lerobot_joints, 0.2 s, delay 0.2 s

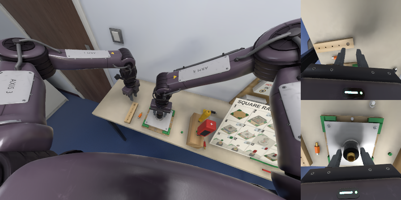R joints 111 3 -129 99 -50 15 8, 428 2 73, 0 0 -100, -7 -100 0, 52. L joints 101 36 -115 92 -71 8 34, 514 190 99, 0 0 -100, 93 -37 0, 30. Torso joints 784. Base. Camera 129 13 635, 58 9 -81, 16 -99 0
{"right_j1.pos": 110.5, "right_j2.pos": 2.7, "right_j3.pos": -128.7, "right_j4.pos": 99.1, "right_j5.pos": -50.1, "right_j6.pos": 14.7, "right_j7.pos": 8.4, "right_grip.pos": 47, "left_j1.pos": 100.8, "left_j2.pos": 36.0, "left_j3.pos": -115.0, "left_j4.pos": 92.2, "left_j5.pos": -71.0, "left_j6.pos": 7.9, "left_j7.pos": 34.1, "left_grip.pos": 28, "t1.pos": 783.9, "forward.pos": 0.0, "left.pos": 0.0, "turn_left.pos": 0.0}

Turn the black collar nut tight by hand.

{"right_j1.pos": 111.9, "right_j2.pos": 1.6, "right_j3.pos": -130.4, "right_j4.pos": 99.6, "right_j5.pos": -47.9, "right_j6.pos": 15.1, "right_j7.pos": -40.9, "right_grip.pos": 47, "left_j1.pos": 100.7, "left_j2.pos": 36.0, "left_j3.pos": -115.0, "left_j4.pos": 92.1, "left_j5.pos": -71.0, "left_j6.pos": 7.9, "left_j7.pos": 34.1, "left_grip.pos": 28, "t1.pos": 784.3, "forward.pos": 0.1, "left.pos": 0.1, "turn_left.pos": 0.0}
